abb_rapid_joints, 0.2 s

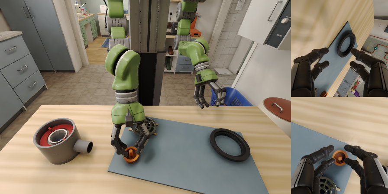R joints -2 -1 54 55 149 101 -121, 640 -174 95, 41 2 -91, 4 -100 0, 23, tips 18 -20 147, 18 19 147, -18 19 146, -18 -19 146. L joints -10 -48 54 101 144 74 15, 487 184 103, 71 11 -69, 62 36 69, 52, tips 18 34 146, 18 -34 146, -18 -34 146, -18 35 146. Torso joints 774. Base. Camera 866 -178 468, -78 14 -61, 16 99 3
T_ROB_R: MoveAbsJ [-2.4,-0.8,54.4,55.0,148.7,101.2,-121.5], vmax, fine, tool0;
T_ROB_R: g_MoveTo 23.1;
T_ROB_R: Set_thumb [18.2,-19.8,146.9];
T_ROB_R: Set_index [18.4,19.4,146.6];
T_ROB_R: Set_middle [-18.4,19.4,146.3];
T_ROB_R: Set_ring [-18.4,-19.2,146.4];
T_ROB_L: MoveAbsJ [-10.2,-47.9,53.7,101.0,144.0,74.4,14.8], vmax, fine, tool0;
T_ROB_L: g_MoveTo 52.1;
T_ROB_L: Set_thumb [18.0,34.3,146.5];
T_ROB_L: Set_index [18.4,-33.8,146.2];
T_ROB_L: Set_middle [-18.4,-34.0,146.1];
T_ROB_L: Set_ring [-18.4,34.9,146.3];
Set_torso [774.3];
Set_base [0.0,0.0,0.0];

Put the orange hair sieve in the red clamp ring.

T_ROB_R: MoveAbsJ [-2.3,-0.8,54.3,55.0,148.7,101.1,-121.3], vmax, fine, tool0;
T_ROB_R: g_MoveTo 23.3;
T_ROB_R: Set_middle [-18.4,19.8,146.4];
T_ROB_R: Set_ring [-18.4,-19.6,146.5];
T_ROB_L: MoveAbsJ [-7.8,-48.3,52.9,101.7,144.4,72.8,15.0], vmax, fine, tool0;
T_ROB_L: g_MoveTo 52.3;
T_ROB_L: Set_thumb [18.0,34.8,146.4];
T_ROB_L: Set_index [18.4,-34.2,146.2];
T_ROB_L: Set_middle [-18.4,-33.4,146.1];
T_ROB_L: Set_ring [-18.4,34.7,146.3];
Set_base [-0.1,0.0,0.0];
